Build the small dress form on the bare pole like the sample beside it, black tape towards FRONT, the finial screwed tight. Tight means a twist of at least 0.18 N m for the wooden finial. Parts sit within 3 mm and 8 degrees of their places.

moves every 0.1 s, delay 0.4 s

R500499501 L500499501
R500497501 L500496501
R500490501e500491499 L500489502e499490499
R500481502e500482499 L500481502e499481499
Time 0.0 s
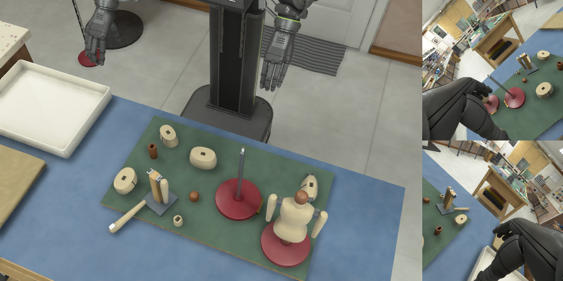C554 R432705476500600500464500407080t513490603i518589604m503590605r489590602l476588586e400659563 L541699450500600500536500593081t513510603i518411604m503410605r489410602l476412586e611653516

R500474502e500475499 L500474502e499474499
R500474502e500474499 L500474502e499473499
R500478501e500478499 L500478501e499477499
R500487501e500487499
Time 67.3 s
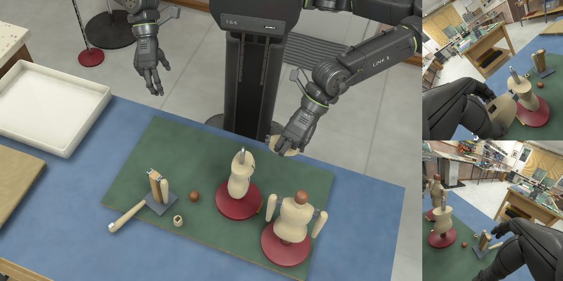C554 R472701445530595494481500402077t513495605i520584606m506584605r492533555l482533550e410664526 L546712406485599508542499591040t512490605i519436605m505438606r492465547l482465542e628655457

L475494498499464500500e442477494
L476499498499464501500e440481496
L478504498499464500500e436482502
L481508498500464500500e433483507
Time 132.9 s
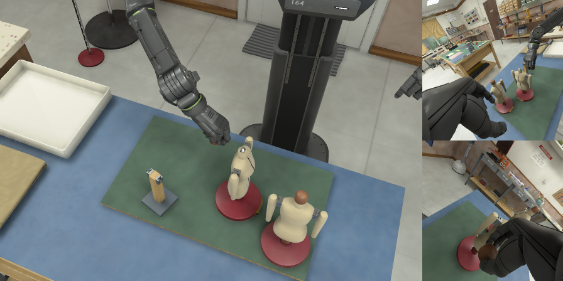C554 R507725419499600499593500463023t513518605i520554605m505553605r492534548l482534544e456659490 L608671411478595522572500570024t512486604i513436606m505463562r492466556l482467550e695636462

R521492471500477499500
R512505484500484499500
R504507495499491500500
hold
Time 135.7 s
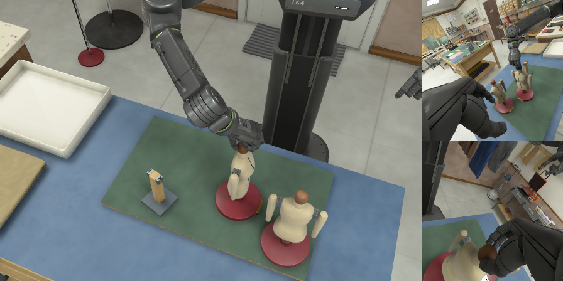C554 R524714402500600500599500515023t513518605i520554605m505553605r491535548l482534543e474658464 L608671411478595522572500570024t512486604i513436606m505463562r492466556l482467550e695635462

hold
hold
hold
R500500501500513500500t501520495i499492497
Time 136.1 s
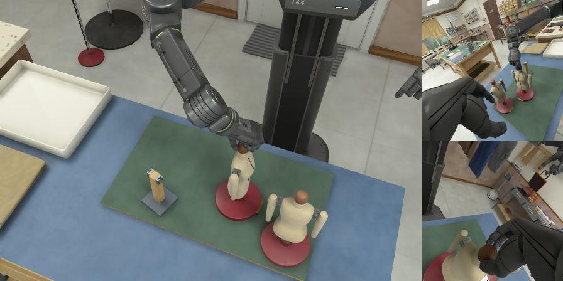C554 R524714402500600500599500514023t512518604i520554605m505553605r491536547l482535543e474658464 L608671411478595522572500570024t512486604i513436606m505463562r492466556l482467550e695635462

R499500500500529500500t501522494i499490497m500491497
R499500500500546500500t502523494m500490497e478490523
R498500499500557500500
R498500499500560500500m500489496
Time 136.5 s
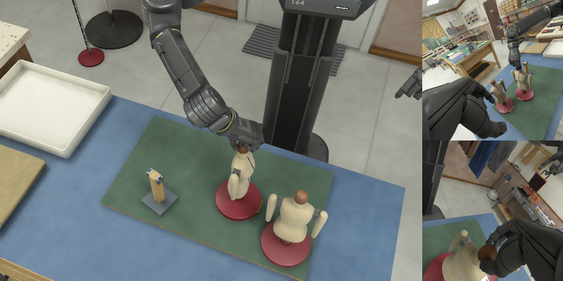C554 R524714402499600500599500511023t512518604i520554605m505553605r491536547l482535543e473658464 L608671411478595522572500570024t512486604i513436606m505463562r492466556l482467550e695635462

R498500499499558499500e491469514
R499500500499556499500e496475508
R499500501500554499500e497492505
R499500501500555499500
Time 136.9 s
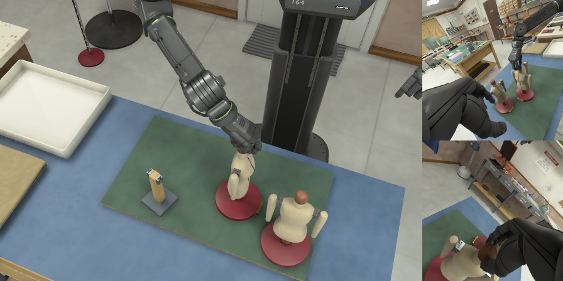C554 R523714402498600501591502460022t512519604i521554605m505554606r491536547l482535543e467655471 L608671411478595522572500570024t512486604i513436606m505463562r492466556l482467550e695635462

R498500500499560499500
R497500501499565500500t504521493i497489496
R497500501499568500500e526500469
R498500501499569501500e538480461
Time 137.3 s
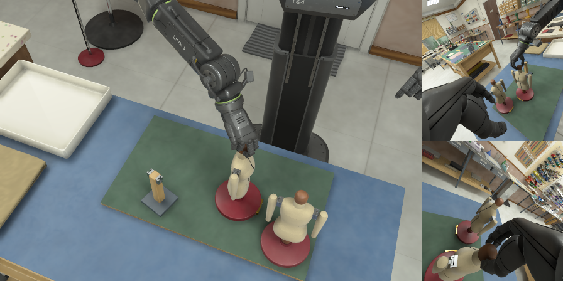C554 R523714402500600502539502408022t511519604i521554605m506554606r491536547l482535543e464648475 L608671411478595522572500570024t512486604i513436606m505463562r492466556l482467550e695635461

R498500502500569501500e553463456
R497500503500568502500t504522494e564453458
R497499503501560502500e565455466
R498499503500550502500e557464476
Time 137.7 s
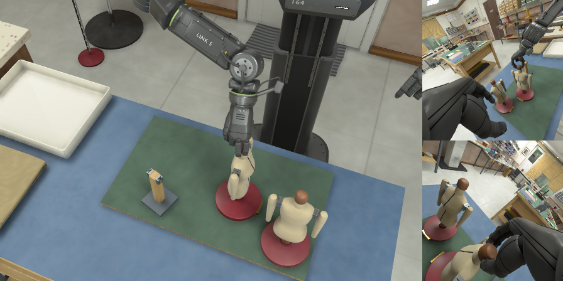C554 R523714402502600501472502404022t512518604i520554605m506553606r491536547l482535543e468649470 L608671411478595522572500570024t512486604i513436606m505463562r492466556l482467550e695635462

R498499502500532502500
hold
hold
hold
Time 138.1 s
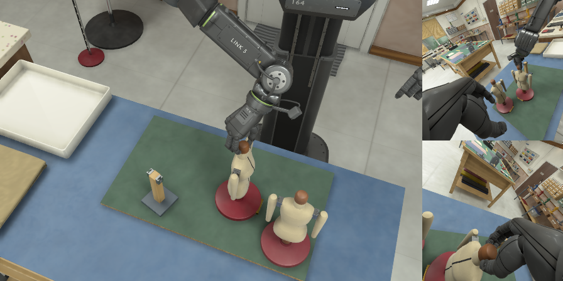C554 R522714402502600500414502449022t513518604i520553605m506553606r491536547l482535543e487635457 L608671411478595522572500570024t512486604i513436606m505463562r492466556l482467550e695635462

Ri499491497m499491496
R499499501501499500500t503518496i499493498m499493497e503499499
R499500501502493498500t501506499i500498499m500498499e503491502
R499500501502483496500t500499500i500501500m501500500e497487507
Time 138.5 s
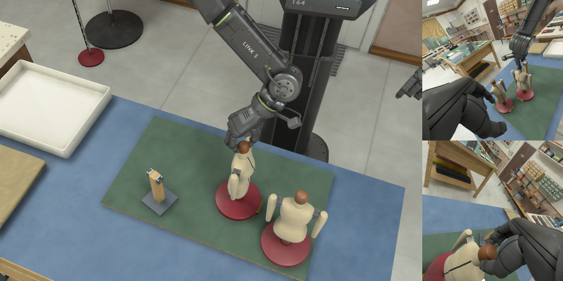C554 R522714402500600499405500468022t513517604i519553605m506552606r491536547l482535543e496630453 L608671411478595522572500570024t512486604i513436606m505463562r492466556l482467550e695635462

R499500501504467494500t500499500i500501500m501501500
R500500501507452492500t500499500i500502500m500502500e460506521
R501500500509441491500t499498500i500502500m500503500e445525526
R501500499510436491500t500495500i499506500m500507500r500499501l500499501e447533526
R501500500509434494500t500498500i499507500m500510499l500500502
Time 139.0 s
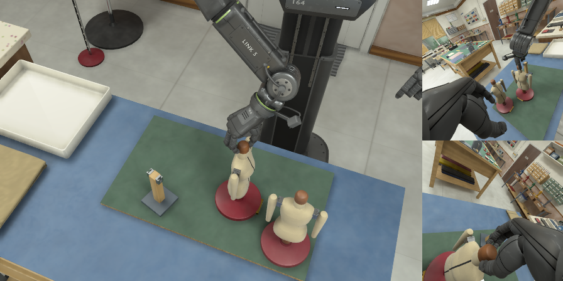C554 R522714402503600501410503456026t513515605i520554605m506553606r491536547l482535543e494627455 L608671411478595522572500570024t512486604i513436606m505463562r492466556l482467550e695636462

R501499500506433497500t500502500i500506500r500499505l500499503
R502499500503433499500i501502500m500503499r500499504l501497503
R503499500501433499500m500499500l501498504
R502499501500433499500r500499503
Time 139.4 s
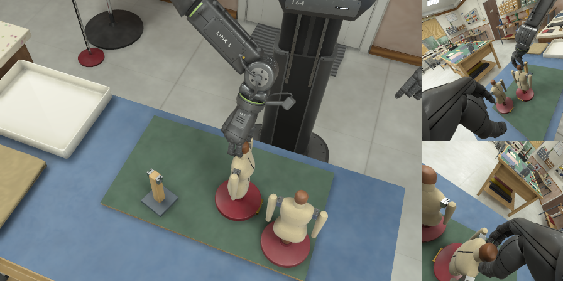C554 R523714402508599515451517414032t513513605i520558605m506558606r491536547l482535543e480633462 L608671411478595522572500570024t512486604i513436606m505463562r492466556l482467550e695636462

R501500502499433499500l500500502e495522500
R501500503499433499500
R502499503499432499500r500500502l500500501
R502499504500432499500e513522484
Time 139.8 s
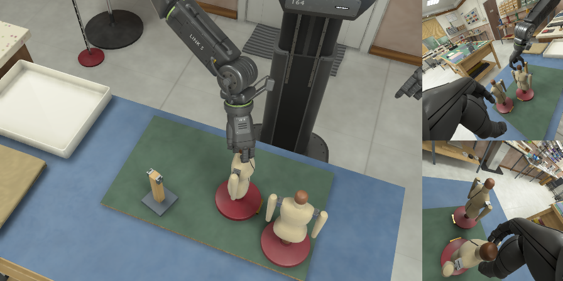C554 R523714402491597522537524410036t513515605i520563605m506564605r492534552l482533548e472641467 L608671411478595522572500570024t512486604i513436606m505463562r492466556l482467550e695635462

R501499504500432499500e519515480
R501500504500432499500e524507478
R500499504500432499500e530495475
R500500504500432500500e535484475
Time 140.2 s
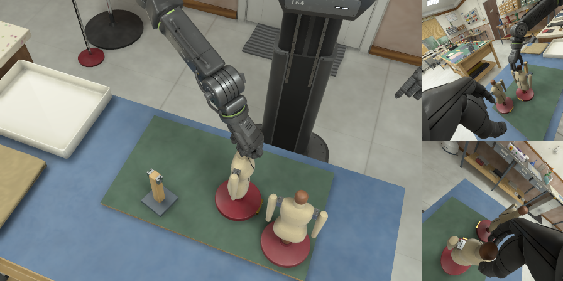C554 R523714402478597508591523465036t513515605i520563605m506564605r492533555l482533549e473649465 L608671411478595522572500570024t512486604i513436606m505463562r492466556l482467550e695635462

R499499503499433500500e539472477
R498498502499441500500e540468480
R498498502500453500500e538468485
R498498501500470501500
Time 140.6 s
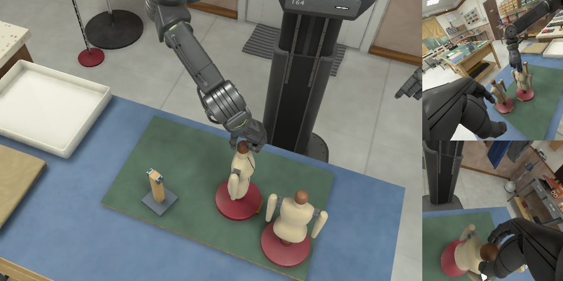C554 R523714403479598493592522533036t513515605i520563605m506564605r492533555l482533550e479650459 L608671411478595522572500570024t512486604i513436606m505463562r492466556l482467550e695635462

hold
hold
hold
R498500502
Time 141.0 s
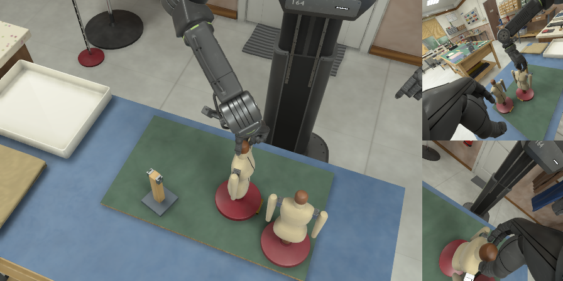C554 R523714403490598481547522585036t513515605i520563605m506564605r492533555l482533550e491640453 L608671411478595522572500570024t512486604i513436606m505463562r492466556l482467550e695636462

Rt500503500i500498500m500497500
R499499502500502500500t500505500i500495500m500495500
R499499502500505500500t500505500m500495500
R499499502500511499500t500505500i500495500m500495500
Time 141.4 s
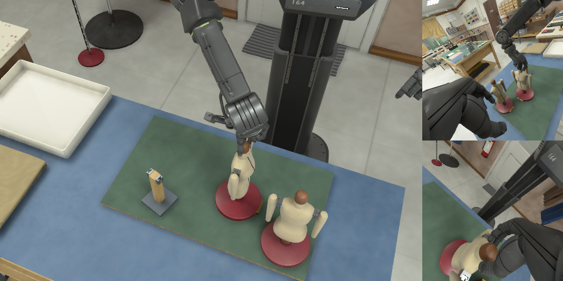C554 R523714403492598480536522591036t513515605i520563605m506564605r492533555l482533550e494637451 L608671411478595522572500570024t512486604i513436606m505463562r492466556l482467550e695635462

R500500501499518499500t500499500i500495500m500495500
R500500501499531500500t500499500i500495500m499500500
R500500500500544500500t501507499i499499500m500497499e480508509
R500500499500556500500t502516496i499496498m500494497r500501498l501501499e471514514
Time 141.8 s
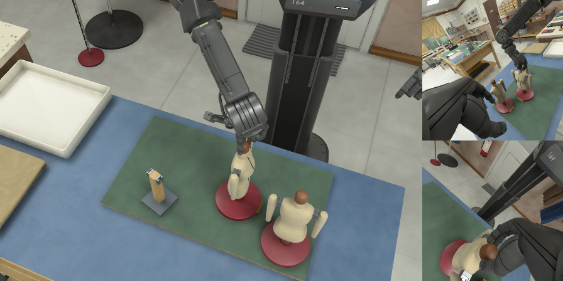C554 R523714403491598480539522589028t513518605i520559605m506559605r492533555l482533550e494637452 L608671411478595522572500570024t512486604i513436606m505463562r492466556l482467550e695635462

R500500498500564500500t502520494i498492497m500490496r500500497l501500498e467513519
R500500498500568500500t501516496m499491497l501500498e467510522
R500499498500569499500t501516496i498491498m499490497r500500498l500500498
R499499498500570499500t501518495i498490497m499489496r500500498l500500498e478494520
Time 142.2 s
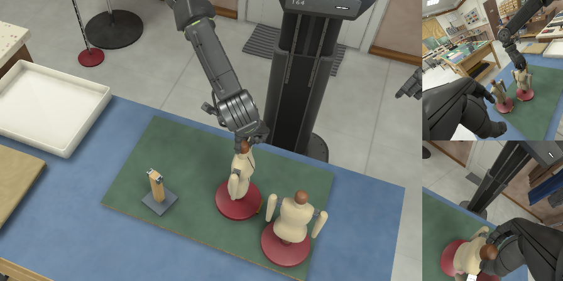C554 R523714403485597483565523573026t512518605i521556606m505558606r492533555l482533550e490638454 L608671411478595522572500570024t512486604i513436606m505463562r492466556l482467550e695635462

R498500498499570499500t501519494i498489497m500488496r500500498e482490519
R497500498499569500500t500519494r500500498l500501498e485494516
R497500499499569500500r500500498e489497512
R496500499500569500500e493500507
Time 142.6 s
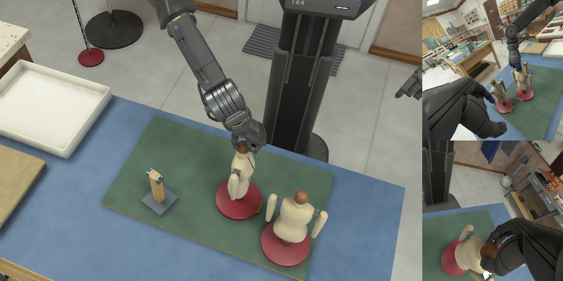C554 R523714403477597499597523505024t513521604i520557605m505558605r492534552l482533547e479641461 L608671411478595522572500570024t512486604i513436606m505463562r492466556l482467550e695635462

R496500499499570500500r500501498l500501498e500497501
R495499500499570500500e507494495
R495499501499570500500e514491489
R495499502499570501500e519491485
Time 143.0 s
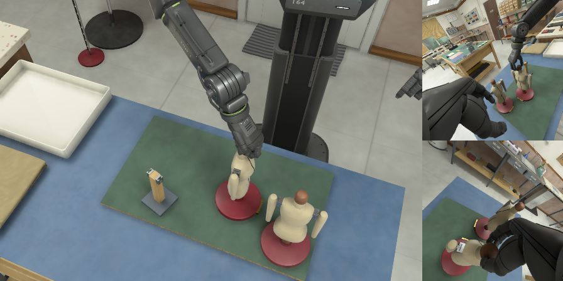C554 R523714402485597518561523425024t513521604i520557605m505558605r492534550l482534545e473638467 L608671411478595522572500570024t512486604i513436606m505463562r492466556l482467550e695636462

R495500502500570501500t499519494m500489496r500501499e524492481
R495500503500570501500e528493479
R495500504500570501500e531492479
R496500505500570501500e538486479
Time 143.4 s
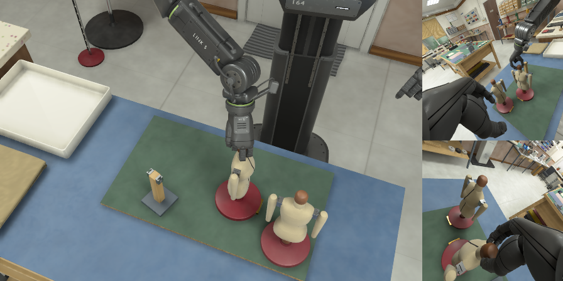C554 R523714402504597523485523404024t513521604i520557605m505558605r492534548l482535543e476636464 L608671411478595522572500570024t512486604i513436606m505463562r492466556l482467550e695635462

R497499505500568501500e540484481
R498499505500561500500t499521494i499491498r499501500e539484484
R498499505500549500500e529491488
R498499505501531500500
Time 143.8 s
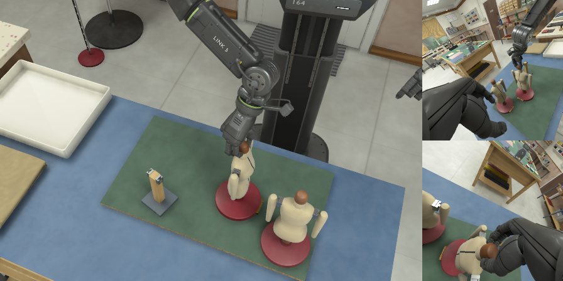C554 R523714402518597514424523439024t513520604i520556605m506557605r492535547l482535543e483634459 L608671411478595522572500570024t512486604i513436606m505463562r492466556l482467550e695635462

R498499504501515500500
hold
hold
hold
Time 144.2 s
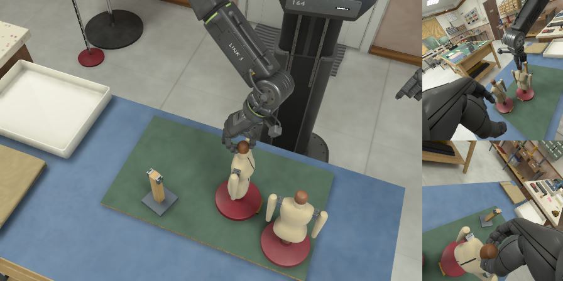C554 R522714402522597497403523511024t512520605i521555605m506557605r491536547l482535543e496628454 L608671411478595522572500570024t512486604i513436606m505463562r492466556l482467550e695635462

R499499502500500500500
Rt501522493i498493498m499491497
hold
hold
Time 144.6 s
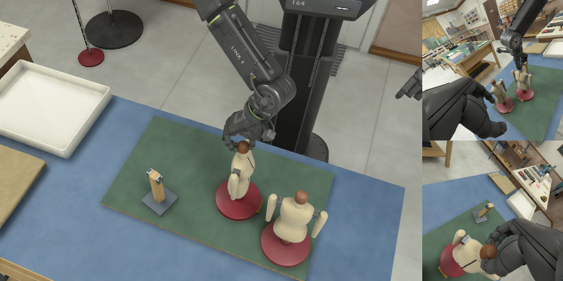C554 R522714402522598496404522519024t511519605i521555605m506557605r491536547l482535543e497628453 L608671411478595522572500570024t512486604i513436606m505463562r492466556l482467550e695635462

R499499503500491499500t501514497i499496499m500494498
R499499503500481499500t500502500i500499500m500499500
R499499502500465499500t500499500i500501500m500501500
R499499501500451499500t498499500i500501500m500502500e485495510
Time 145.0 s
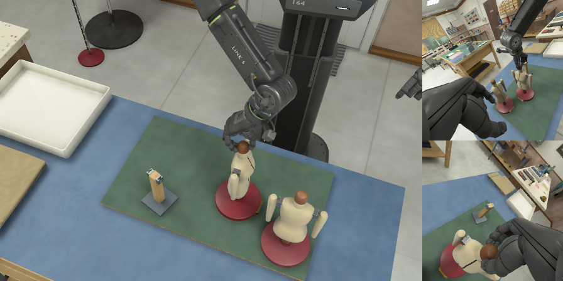C554 R522714402521598495404522520024t511520604i520555605m505557605r491536547l482535543e497628453 L608671411478595522572500570024t512486604i513436606m505463562r492466556l482467550e695635462

R500500500500439499500t498499500i500502500m500503500e476500513
R501500499500433499500t499498500i500502500m500503500e464512517
R501500499500431499500t500497500i500506500m500504500r500499502l500500501e457524519
R501500499500430500500t500498500i500506500r500498503l501498503e457528521
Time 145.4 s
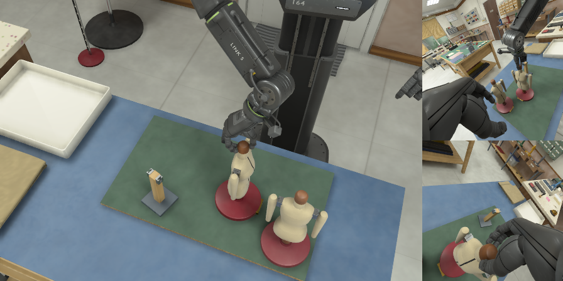C554 R522714402522598503403522486028t512517605i520557605m505558605r491536547l482535543e494627455 L608671411478595522572500570024t512486604i513436606m505463562r492466556l482467550e695635462

R501499499499430500500t501500500i500504500r501497504l501498504
R501499500499430499500i500501500r500499505l500499502e474514518
R502499501499430499500l500500501
R503498501499430499500r500501503l500500501
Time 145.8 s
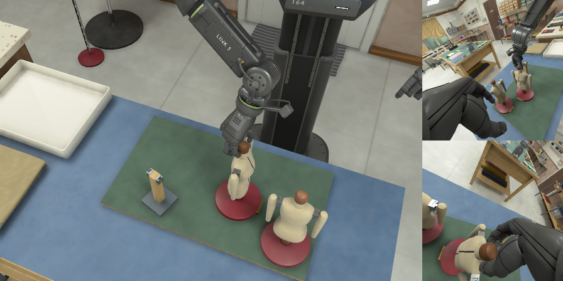C554 R522714402513597520444524421035t512514605i520562606m505562605r491535549l482534544e481633461 L608671411478595522572500570024t512486604i513436606m505463562r492466556l482467550e695636462

R503498501499431499500r500500502
R502499501499431498500l500500501
R501500502499431498500l500500501e498526496
R501500503499430498500l501500501
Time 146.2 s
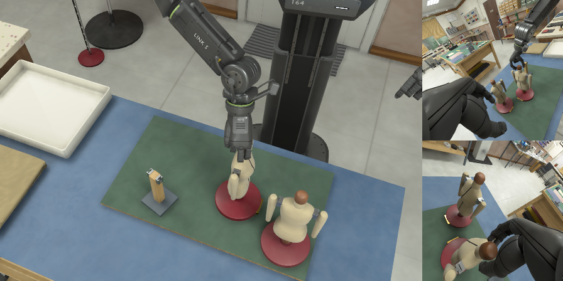C554 R523714402494597523521524405035t512515605i520564606m505563605r491534554l482533547e473637467 L608671411478595522572500570024t512486604i513436606m505463562r492466556l482467550e695636462

R501499503499430499500l501500501
R502499504499430499500l500500501e517516482
R501499504500430499500l500500502e524507478
R501499504500430499500l500500501e530496475
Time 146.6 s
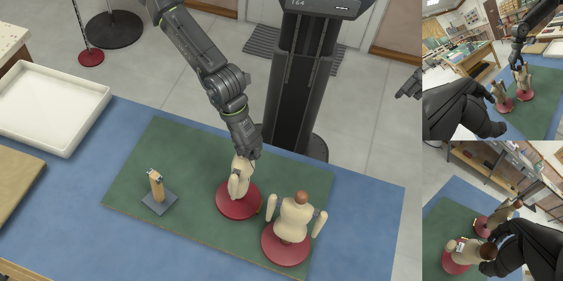C554 R523714402480597512585523452035t512515605i520564606m505563605r491534555l482533548e472646466 L608671411478595522572500570024t512486604i513436606m505463562r492466556l482467550e695636462

R500499504500430500500e535484475
R499499503500432500500e539476476
R498499503499440500500e540469479
R497498502500451500500e537471484
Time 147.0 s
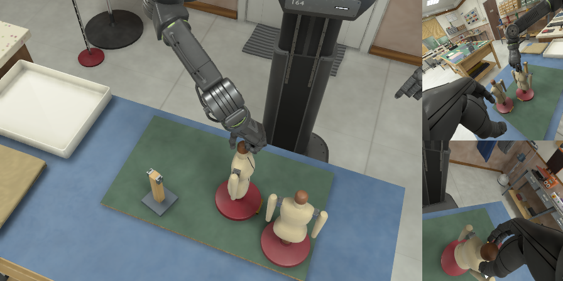C554 R523714403478597495595523521035t512515605i520564606m505563605r491534555l482533550e476650462 L608671411478595522572500570024t512486604i513436606m505463562r492466556l482467550e695636462

R497498501500469501500
Re516489495
hold
hold
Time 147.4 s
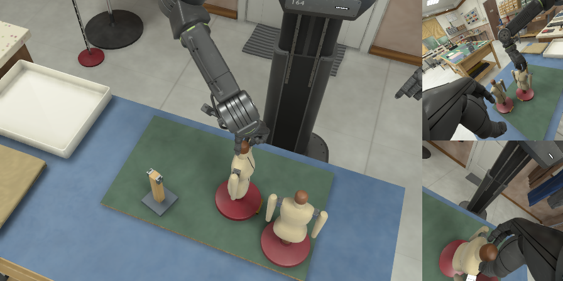C554 R523714403490598480547522585035t512515605i520564606m505563605r491534555l482533550e491640453 L608671411478595522572500570024t512486604i513436606m505463562r492466556l482467550e695635462

hold
R499500502499503500500t500504500i500496500m500497500
R500500502499506500500t500506500i500494500m500495500
R500499502500511500500t500507500i500494500m500495500
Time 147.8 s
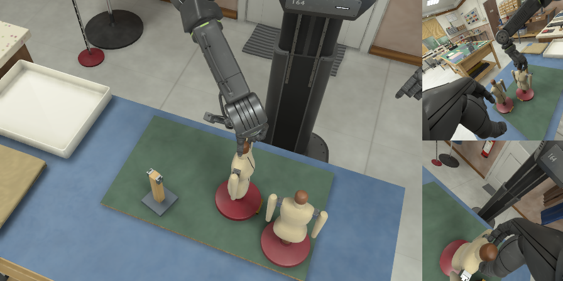C554 R523714403492598480536522591035t512515605i520564606m505563605r491534555l482533550e494637451 L608671411478595522572500570024t512486604i513436606m505463562r492466556l482467550e695635462

R500499501500517500500t500501500i500494500m500495500
R500500501500531500500i499494500m501500500
R500500500500544500500t501510498i499496499m500497499e479509510
R500500499500556499500t502519495i498493497m500493497r500500498l501500498e470513515
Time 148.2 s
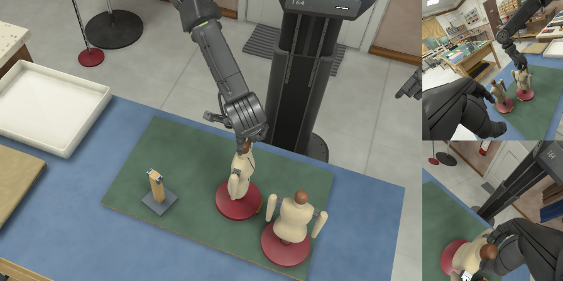C554 R523714403491597479539523589028t512518605i520559606m505559605r491534555l482533550e494637452 L608671411478595522572500570024t512486604i513436606m505463562r492466556l482467550e695635462

R500500498500563499500t503521494i498492497m499491497e465515520
R500499499500568499500t502516496i499492498m500493498r500500497l501500498e465512522
R500499498499569500500t502517495i499491498m500491497l501500498
R499499498499570500500t502519494i498489497r500500498e478493520
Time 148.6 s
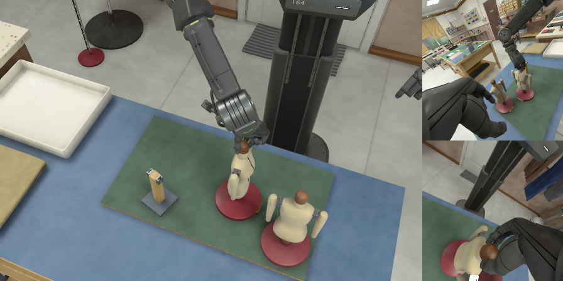C554 R523714403482597486577523560024t512520605i520557606m505558605r491534555l482533549e487639455 L608671411478595522572500570024t512486604i513436606m505463562r492466556l482467550e695636462

R498499498500570500500t502521493m499489496r500500498l500500498e483493517
R498499498500569499500r500500498l500500498e486494515
R497499498499569499500i498488497r500500498e490496511
R497499499499569500500r500500498l500501498e494497507
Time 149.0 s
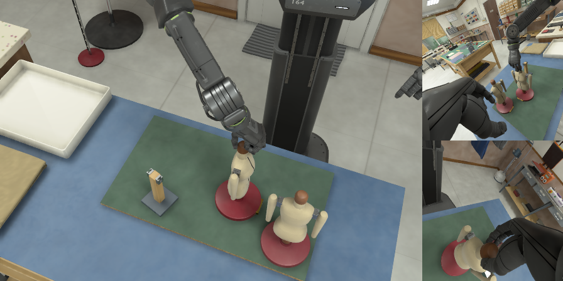C554 R523714402477597501597523495024t513521605i521557606m505558605r492533552l483533547e479641461 L608671411478595522572500570024t512486604i513436606m505463562r492466556l482467550e695635462

R496499499499570500500e500498501
R496499500499570500500
R496499500499570500500r500501499l500501499
R495499501500570500500e519493484
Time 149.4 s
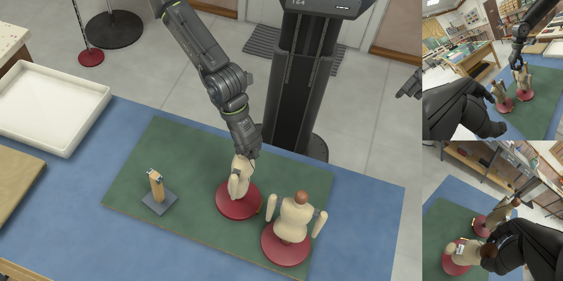C554 R523714402486597518561523425023t513522604i520558606m504558605r492533550l482533545e473638466 L608671411478595522572500570024t512486604i513436606m505463562r492466556l482467550e695635462

R495499502500570500500e523494481
R495499502500570501500e529490479
R496500503500570501500t500521493r500501499e532491478
R497500504500570501500e539485478
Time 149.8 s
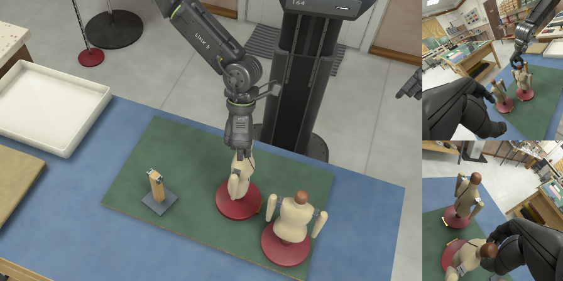C554 R523714402507597522475523406023t513521605i520557606m504557605r492534548l482535543e476636465 L608671411478595522572500570024t512486604i513436606m505463562r492466556l482467550e695636462

R497499505500569500500m501492497e540485480
R497499505501561500500e539484484
R498499504501550500500e530491488
R498498504500531500500i499491497r499501499
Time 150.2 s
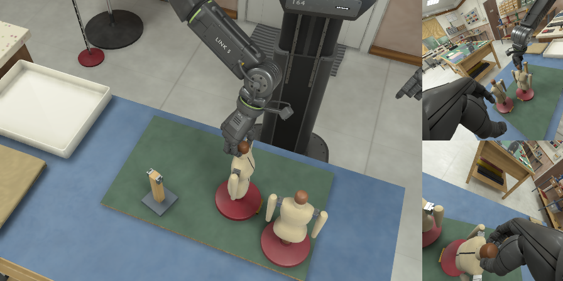C554 R523715402520597512418523447023t513520605i520556605m504556605r492535548l482535543e483634459 L608671411478595522572500570024t512486604i513436606m505463562r492466556l482467550e695635462

R498499503500515500500
hold
hold
hold
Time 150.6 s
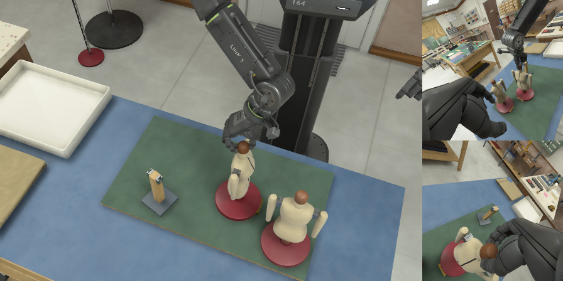C554 R522715402522597496404522515023t512520605i520556605m506557605r492535547l482535543e497628453 L608671411478595522572500570024t512486604i513436606m505463562r492466556l482467550e695635462

R499499502500500500500
hold
hold
hold
R498499502500491499500t502520495i498493498m499493498
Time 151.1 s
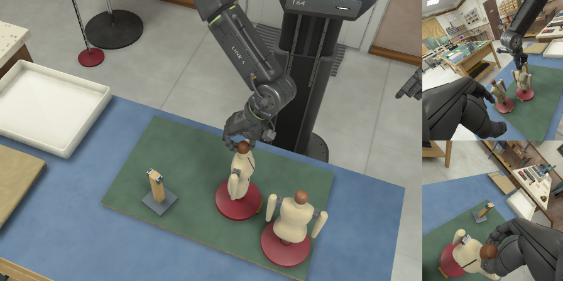C554 R522715402522598495404522520023t512520605i521555605m506557605r491536547l482535543e497628453 L608671411478595522572500570024t512486604i513436606m505463562r492466556l482467550e695635462

R498499502500481498500t501508498i499497499m500497499
R498499501500464498500t500499500i500501500m501500500
R498499500500450499500m501501500e485494510
R499499500500439499500t498499500i500502500m500502500e477499513
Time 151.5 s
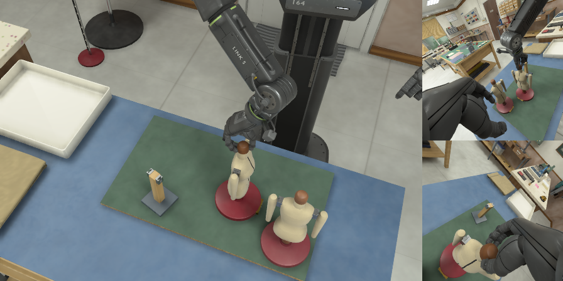C554 R522715402521598495404521520023t512520605i521555605m506557605r491536547l482535543e497628453 L608671411478595522572500570024t512486604i513436606m505463562r492466556l482467550e695635462

R501499500500433499500t499500500i500503500m500503500e464512517
R502499500500430499500t499497499i500505500m500505500r500500501e454528520
R502500499499430500500t500498499i500505500r500498502l501498502
R501499499499430500500r500499505l500498504
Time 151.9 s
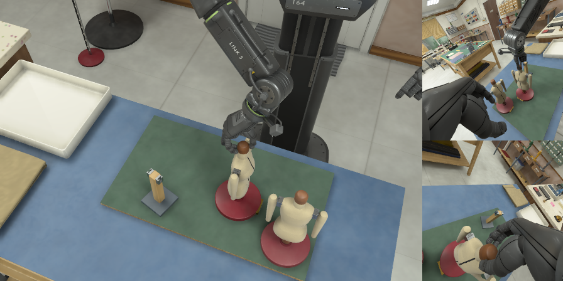C554 R522715402522597505405522477028t513516605i521556605m506557605r491536547l482535543e492627456 L608671411478595522572500570024t512486604i513436606m505463562r492466556l482467550e695635462

R502499500499429499500t501501500i499502500m499501500r500499503
R503499501499429499500r500500505l500500502e479513515
R503499501498429499500l501500501
R502499501498430499500r500500504l501500501
